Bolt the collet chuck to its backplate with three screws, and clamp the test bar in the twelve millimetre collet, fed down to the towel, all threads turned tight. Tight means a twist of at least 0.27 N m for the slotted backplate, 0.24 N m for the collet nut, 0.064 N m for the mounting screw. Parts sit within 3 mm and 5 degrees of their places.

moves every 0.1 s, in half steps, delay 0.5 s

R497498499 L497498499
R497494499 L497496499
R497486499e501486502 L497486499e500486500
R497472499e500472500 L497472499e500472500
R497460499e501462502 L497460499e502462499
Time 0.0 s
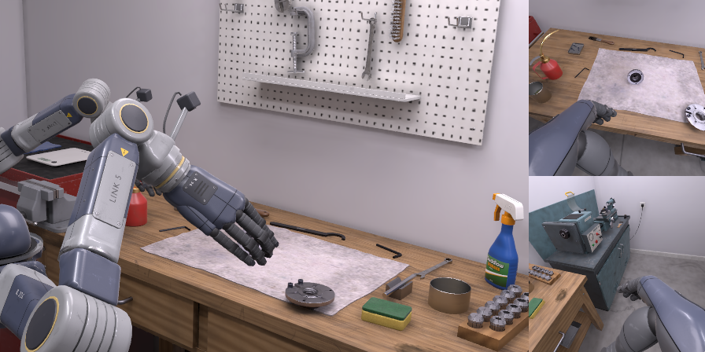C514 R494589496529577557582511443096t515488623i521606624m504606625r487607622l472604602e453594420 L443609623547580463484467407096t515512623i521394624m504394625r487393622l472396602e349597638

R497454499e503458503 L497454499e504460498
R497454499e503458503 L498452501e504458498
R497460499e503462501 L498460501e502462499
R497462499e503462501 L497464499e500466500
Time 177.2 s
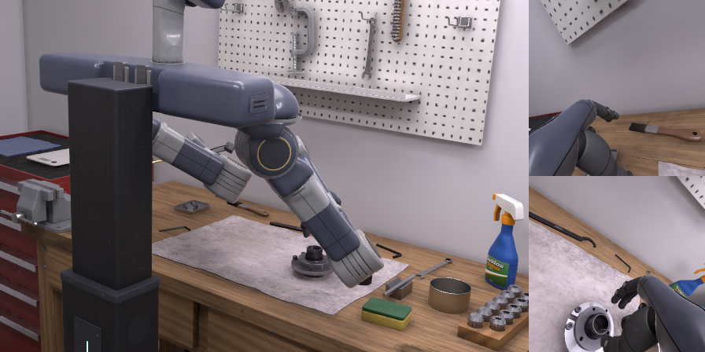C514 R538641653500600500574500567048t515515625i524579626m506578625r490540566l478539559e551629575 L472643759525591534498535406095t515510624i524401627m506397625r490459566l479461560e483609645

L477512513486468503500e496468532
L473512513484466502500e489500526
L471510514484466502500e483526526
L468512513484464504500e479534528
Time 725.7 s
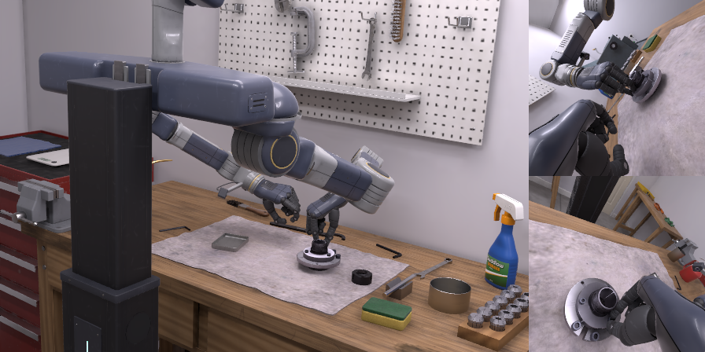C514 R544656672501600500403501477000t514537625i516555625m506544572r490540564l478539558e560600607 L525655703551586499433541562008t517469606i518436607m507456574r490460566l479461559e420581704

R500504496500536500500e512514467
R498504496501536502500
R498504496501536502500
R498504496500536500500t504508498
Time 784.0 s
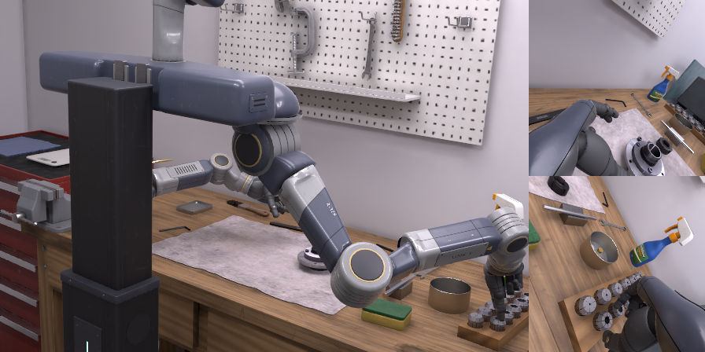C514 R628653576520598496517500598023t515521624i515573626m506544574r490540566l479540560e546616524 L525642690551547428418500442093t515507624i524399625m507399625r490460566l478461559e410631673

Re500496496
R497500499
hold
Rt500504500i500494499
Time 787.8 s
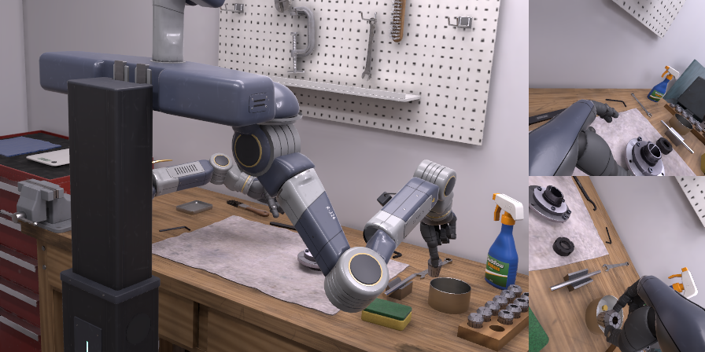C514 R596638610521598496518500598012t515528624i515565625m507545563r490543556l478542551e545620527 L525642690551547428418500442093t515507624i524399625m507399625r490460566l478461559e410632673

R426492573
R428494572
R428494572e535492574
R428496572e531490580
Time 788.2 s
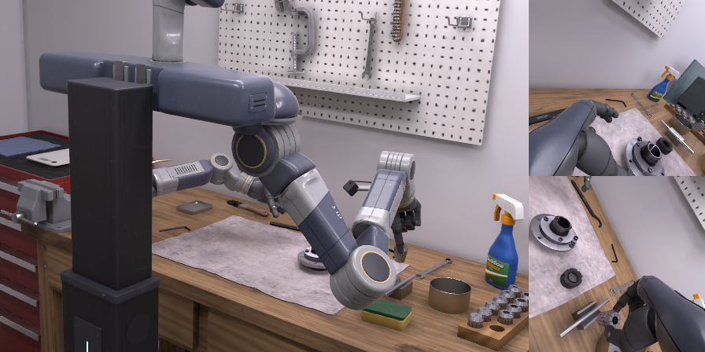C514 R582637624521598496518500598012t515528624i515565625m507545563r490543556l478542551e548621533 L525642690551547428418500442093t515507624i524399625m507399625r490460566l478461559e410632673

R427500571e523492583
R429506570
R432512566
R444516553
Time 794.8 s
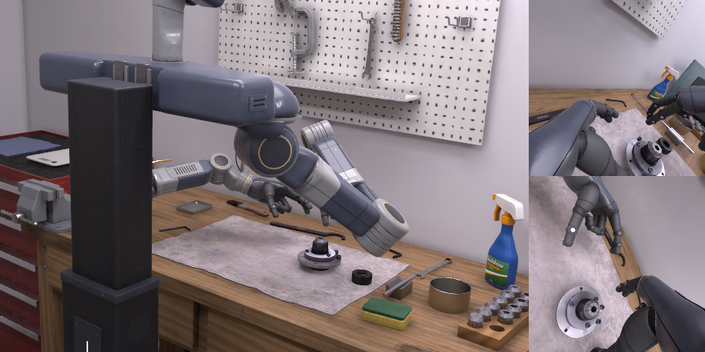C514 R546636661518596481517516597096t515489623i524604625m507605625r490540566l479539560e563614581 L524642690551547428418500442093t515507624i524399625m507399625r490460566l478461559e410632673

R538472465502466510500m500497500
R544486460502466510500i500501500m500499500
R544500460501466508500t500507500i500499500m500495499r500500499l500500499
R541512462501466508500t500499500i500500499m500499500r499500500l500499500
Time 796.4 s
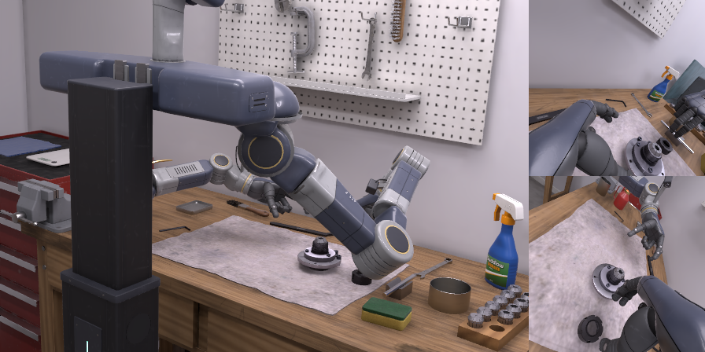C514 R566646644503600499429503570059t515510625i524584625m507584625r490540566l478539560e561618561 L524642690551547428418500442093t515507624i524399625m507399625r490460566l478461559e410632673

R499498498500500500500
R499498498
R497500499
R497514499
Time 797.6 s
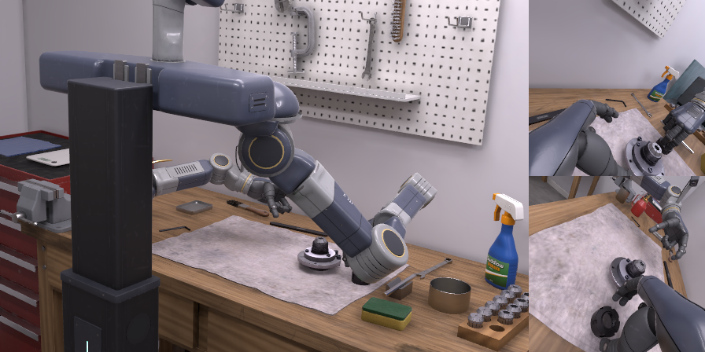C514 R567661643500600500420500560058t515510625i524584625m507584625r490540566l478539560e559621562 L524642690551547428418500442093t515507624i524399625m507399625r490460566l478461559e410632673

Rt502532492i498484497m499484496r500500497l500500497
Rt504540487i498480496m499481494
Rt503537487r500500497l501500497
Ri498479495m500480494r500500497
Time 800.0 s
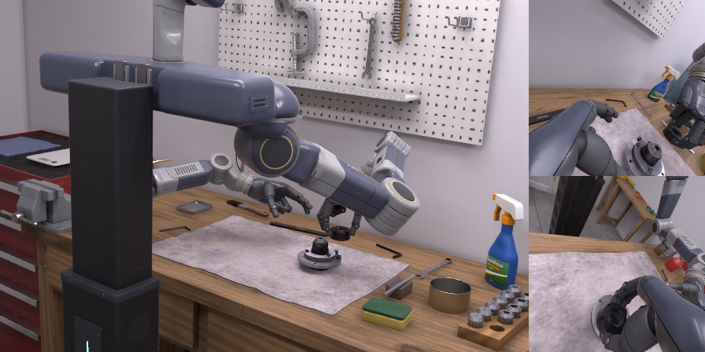C514 R552641656500600500400500493041t515518624i524575625m506575625r490543556l478541551e568604586 L524642690551547428418500442093t515507624i524399625m507399625r490460566l478461559e410632673

R498504496t502526493i499487497m500487496
Rt502528493i498486497m500486496
Rt502531491i498484496m500485495
Rt503533490i498483496m500484495
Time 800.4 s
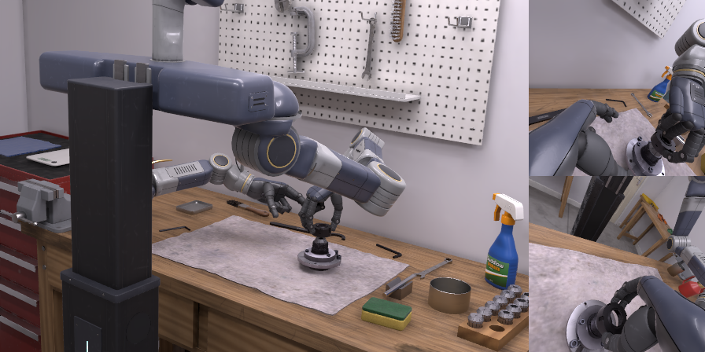C514 R542643664500600500405500469042t515518624i524575625m506576625r490543556l478541551e564599601 L524642690551547428418500442093t515507624i524399625m507399625r490460566l478461559e410632673

R499500498
R499504498498500501500
R498508496t503531491i498484496
R498510494t503530492i498485497m500486496
R498514496t502528493i498486497
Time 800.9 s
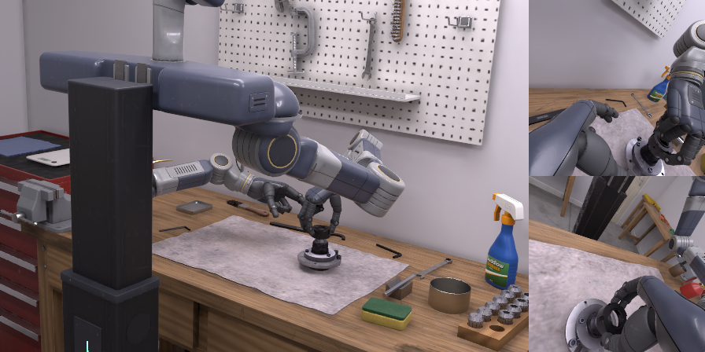C514 R542644664500600500405500469041t515518624i524575625m506575625r490543556l478541551e564599601 L524642690551547428418500442093t515507624i524399625m507399625r490460566l478461559e410632673

R498516496t502527493i498487497m500487496
R499514498t502525494m499488497
R499510498i498488498
R499512498i498487498
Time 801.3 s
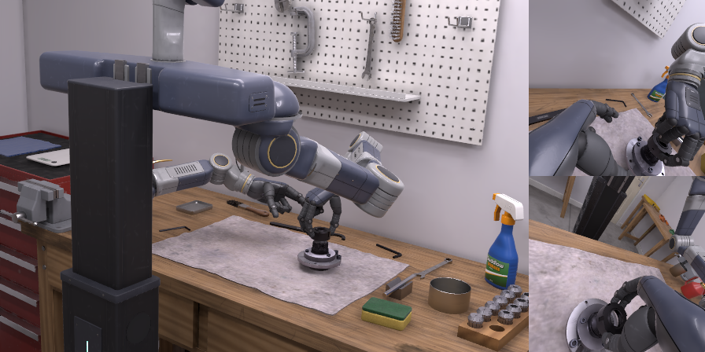C514 R542646664500600499405500469041t515518624i524575625m506575625r490543556l478541551e563600601 L524642690551547428418500442093t515507624i524399625m507399625r490460566l478461559e410632673

R501512497t503528493i498485497m500486496
Rt503530492i498484497m500484495
Rt503531491i498483496
Rt503532491
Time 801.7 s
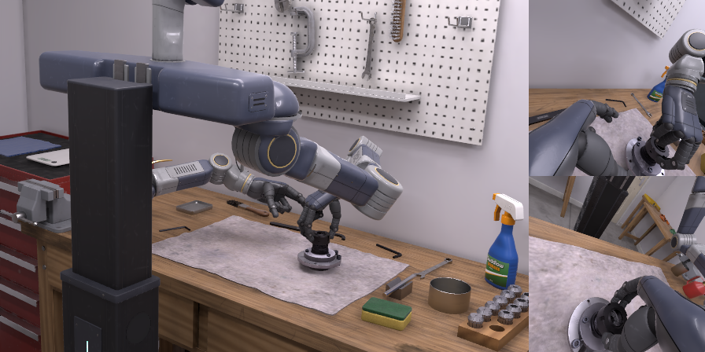C514 R542649664500600500405500469041t515519624i524575625m506575625r490543556l478541551e563601601 L524641690551547428418500442093t515507624i524399625m507399625r490460566l478461559e410631673

R501512497498508501500
R501510497498550501500
R502510495500592500500e514548417
R503510497500612500500t505531492e508556397
R504510498499618503500e494560399
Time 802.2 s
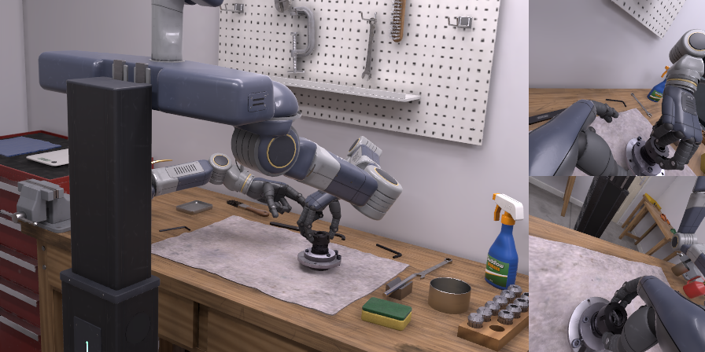C514 R542649664500600500405500468041t515519624i524575625m506576625r490543556l478541551e563601601 L524642690551547428418500442093t515507624i524399625m507399625r490460566l478461559e410631673

R500500500501618502500t505529492i498485497m500485495e481558406
R498498501502618499500t504528493i498486497m500486496
R497498499502616499500t503526493m500487496
R497498497500612500500t502525494i498487498m500488497
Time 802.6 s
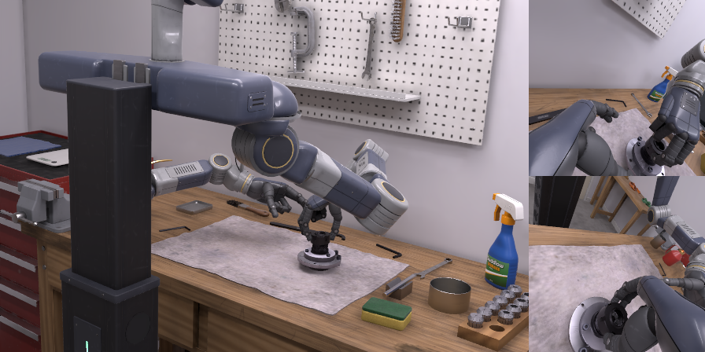C514 R543649664502600499401502514041t513519624i524575625m506576625r490543556l478541551e565606592 L524642690551547428418500442093t515507624i524399625m507399625r490460566l478461559e410631673

R497498497500610500500
R498498496500610500500
R498498496500612500500t502524494i498487497
R501498497499614498500e467518563
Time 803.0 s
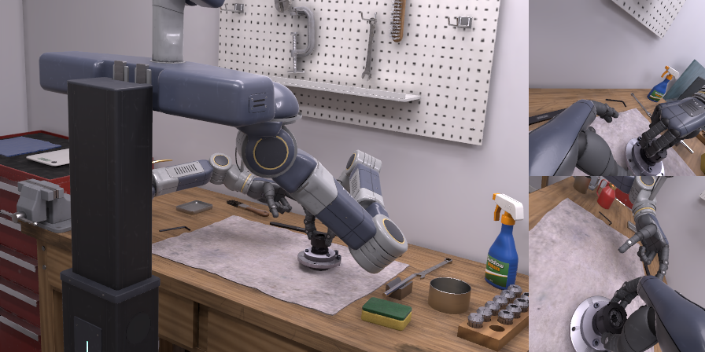C514 R543650664500600499449501586041t516518625i524575625m506575625r490543556l478541551e561619572 L524641690551547428418500442093t515507624i524399625m507399625r490460566l478461559e410632673

R499498498497616499500
R499498498497614499500t502526493
R497496499499576498500e488490572
R497496497499530498500t502528493i499486497m500487496
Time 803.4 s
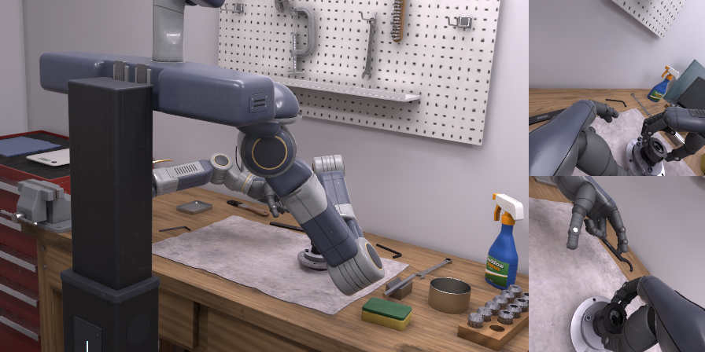C514 R543650664499600500530500595042t515518625i524575626m506575625r490543556l478541551e550630567 L524642690551547428418500442093t515507624i524399625m507399625r490460566l478461559e410632673

hold
hold
R499498498t502523495i498488498m500488497
Rt501510498i499495499m500495499
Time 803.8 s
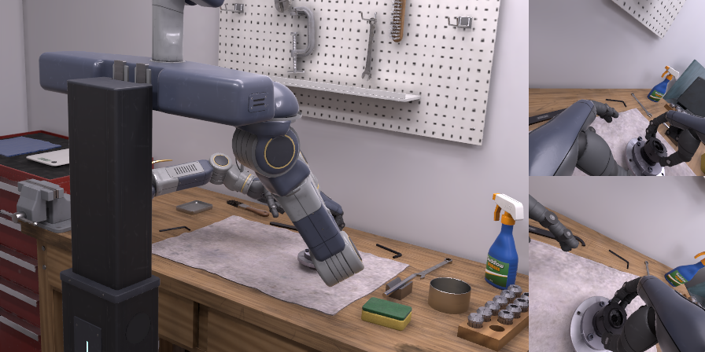C514 R543650664500600501591500542042t515518624i523575625m506575625r490543556l478541551e543633583 L524642690551547428418500442093t515507624i524399625m507399625r490460566l478461559e410632673

Rt500499500i500501500m500501500
Rt500498500i500502500m500502500
Rt500498500i500503500m500503500
Rt500497500i500504500m500504500
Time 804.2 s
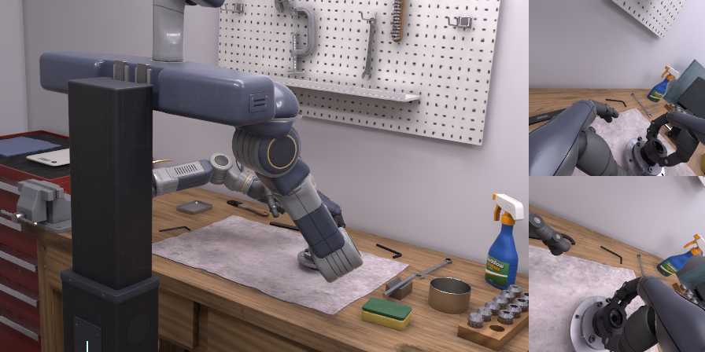C514 R543650664500600501593500536042t515518624i524575625m506575625r490543556l478541551e543632587 L524642690551547428418500442093t515507624i524399625m507399625r490460566l478461559e410632673

Rt500495500i500505500m500504500r500498503l500500502
Rt500497500i500502500m500502500r500497504l500499503
R499500498500498500500t500499500r500498507l501498506
R501500497498464501500t500501500
R500500496498420501500r500499503l500500503e520504433
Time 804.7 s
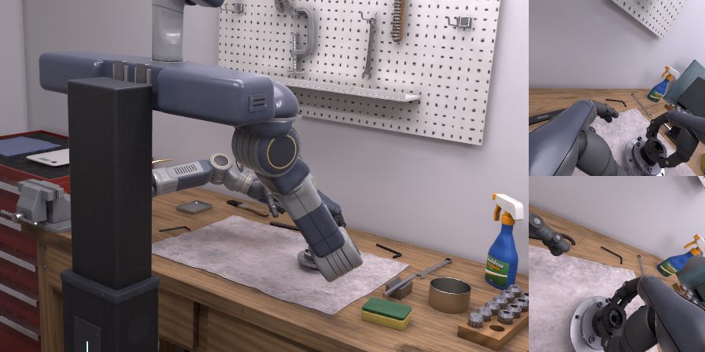C514 R543650664500600501593500536048t515515625i524578625m506578625r490543556l478541551e543632587 L524642690551547428418500442093t515507624i524399625m507399625r490460566l478461559e410632673

R500498496500398500500r500500502l500500502
R498498496500394500500r500500502l500500502
R499498498501392502500r500500502e536478440
R500498500503392501500
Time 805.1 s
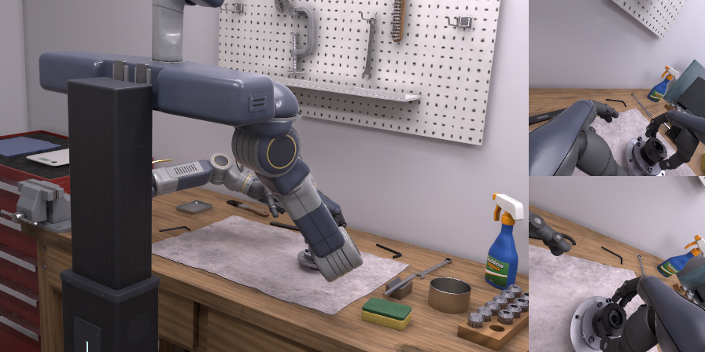C514 R543650664500600500591500541054t515512625i524581625m506581625r490540562l479540556e543632587 L524642690551547428418500442093t515507624i524399625m507399625r490460566l478461559e410632673

R499498498503394501500r500500501
R499498498501394502500
R500496500501392502500
R500496500501392502500
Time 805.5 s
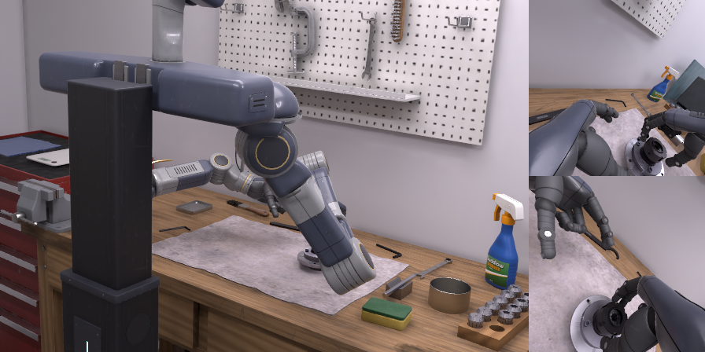C514 R542650664500600498538501592053t515513625i524581625m506581625r490540565l478539559e547632572 L524641690551547428418500442093t515507624i524399625m507399625r490460566l478461559e410632673

R499496498501394502500
R497498499501394502500
R497498499501392502500e512444594
R497498499501392502500t500502500i500497500m500497500
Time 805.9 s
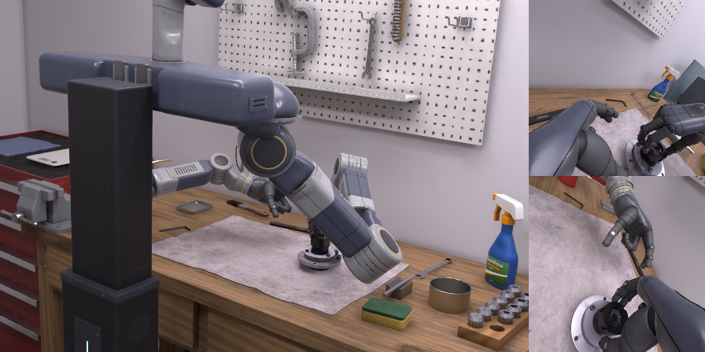C514 R543650664501600499459502591053t515513625i524581625m506581625r490540566l478539559e558623567 L524642690551547428418500442093t515507624i524399625m507399625r490460566l478461559e410632673

R497498499500394500500t500505500i500495500m500495500
R497498499500400500500i500495500m500495500e480448594
R497498499502468499500t500505500i500495500m500495500
R499500498501558497500t501511499i499495500m500495499r500500499
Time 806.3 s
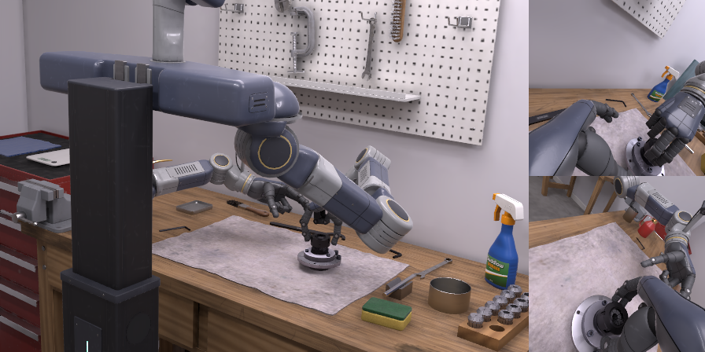C514 R543650664501600500405501533053t515513625i524581625m506581625r490540566l478539559e565612581 L524642690551547428418500442093t515507624i524399625m507399625r490460566l478461559e410632673

R500502496499604498500t502526494i498488498m500489497r500500497l501500498e517548409
R502500495500614500500t505540487i498481495m500483494
R500500496500616500500t506538487r500500497l501500497
R499500498500616500500t506533490i498482496m500484495r500500497e484554403
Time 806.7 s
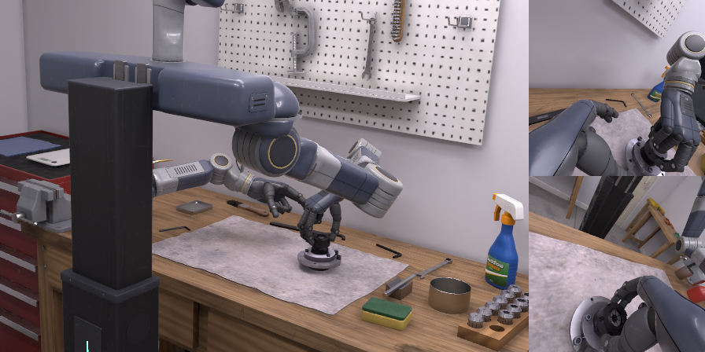C514 R542650664500600500408500461046t515516625i524577625m506577625r490540566l478539559e563600602 L524642690551547428418500442093t515507624i524399625m507399625r490460566l478461559e410632673

R497500499502614499500t506529491i497484496m500486495r500500497l500500498
R497500497502612499500t506524494i498487498m500489497r500500497l500500498
R497500497502612499500t505518497i498491499m500492498r500500497l500500498
R497500499502610499500t505515498i499492499m500494499l500501498
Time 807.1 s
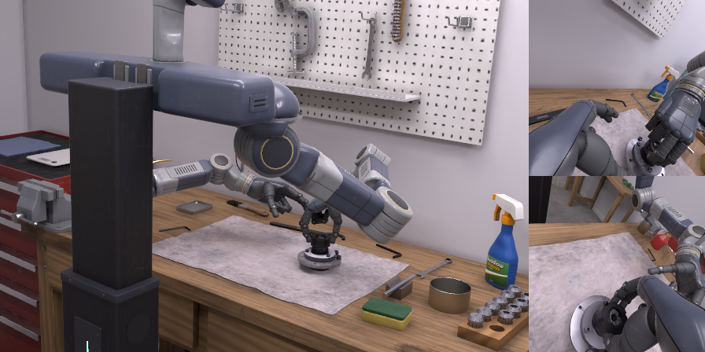C514 R543650664501600499411501545041t513519624i525576625m506575625r490540563l479540557e565612581 L524642690551547428418500442093t515507624i524399625m507399625r490460566l478461559e410632673

R496500500502610499500t504513498r500501498l500501498
R496500500500614500500t503512498i499492499m500495499l500501498
R496498500500616500500t503515497i498491498m500494498r500501499e463524563
R496498502501616497500t503520496i498489498m500491498
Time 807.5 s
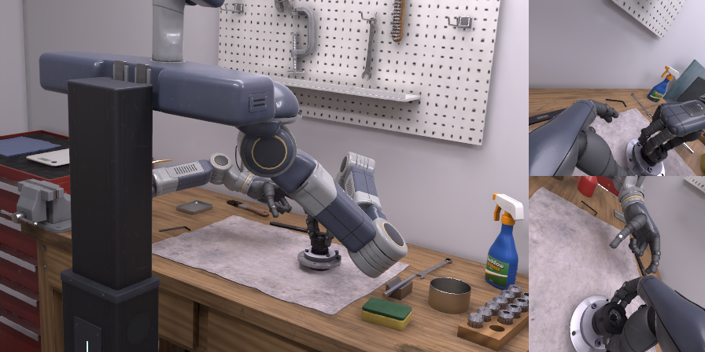C514 R543651664500600499475501597042t514519624i524576625m506575625r490540559l479540554e558623566 L524642690551547428418500442093t515507624i524399625m507399625r490460566l478461559e410632673

R498500501501616497500t502510499i499495499m500496499e475500597
R497498499501616497500t501500500i501500500m500501500l500500501
R498498501501586497500t500498500i501502500m500502500
R498498501499538498500t501498500i500503500m500503500
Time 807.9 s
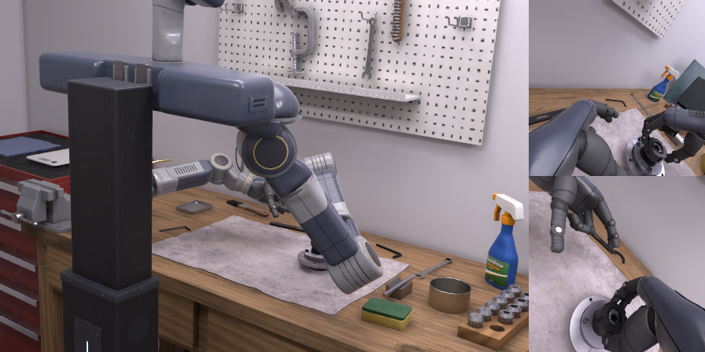C514 R543651664499600499547502588043t515518624i524576626m506575625r490541558l478541552e550630569 L524642690551547428418500442093t515507624i524399625m507399625r490460566l478461559e410632673

R499498498500510500500t501497500i500504500m500504500
Rt501497500
hold
R499498498499470498500r500498503l500500502e514500475
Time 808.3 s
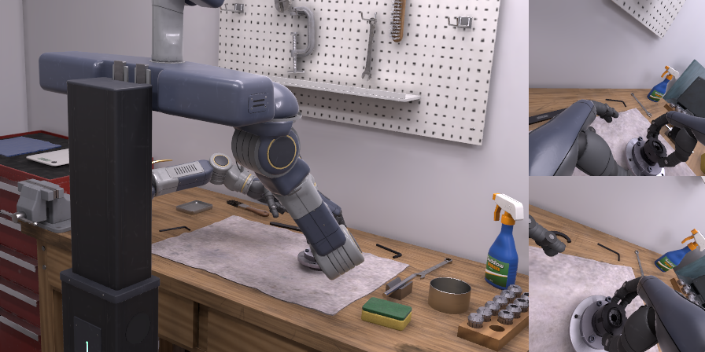C514 R543651664499600500597501524045t514516624i524577625m506576625r490541557l478541552e543631588 L524642690551547428418500442093t515507624i524399625m507399625r490460566l478461559e410632673

R501498497501422497500i499500500r500499506
R500500496502394499500l501498503e527510403
R500498496500386500500l501498503
R498498496500386500500m501500500r500500502l500500503e531488416
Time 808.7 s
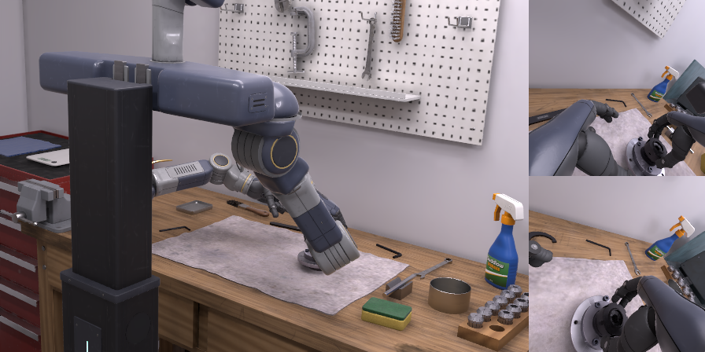C514 R543650664499600500599501515052t515513624i524581625m506580625r490541557l478541552e542630593 L524642690551547428418500442093t515507624i524399625m507399625r490460566l478461559e410632673

R499498498503386501500t500501500r500500502l500500503
R500498500501386502500
R500498500501390502500r500500502
R500496500501392502500l500500501
